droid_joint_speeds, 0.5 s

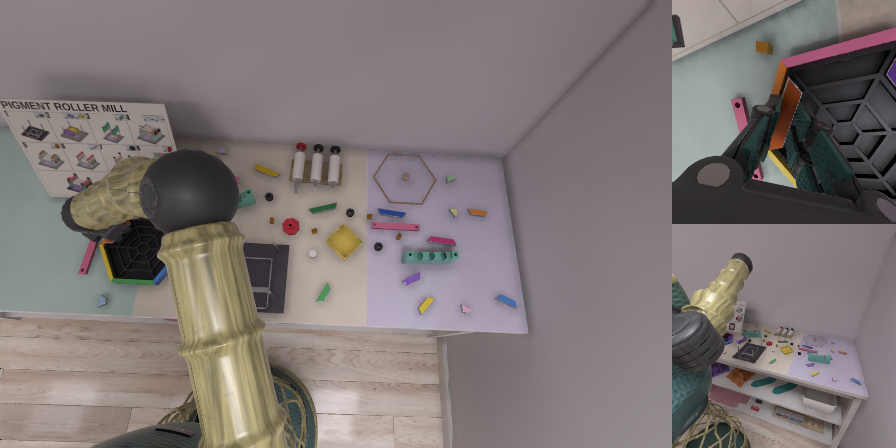R joints 112 -21 50 89 -73 -31 122, 577 414 57, 11 28 -95, -34 -89 -30, 18. Torso joints 692. Base. Camera 367 -207 1000, 36 2 -93, 19 -98 5

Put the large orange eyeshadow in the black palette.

[-0.07, 0.01, 0.02, -0.03, -0.07, -0.05, 0.02, 0.93, -0.001, 0.000, 0.000, 0.000]
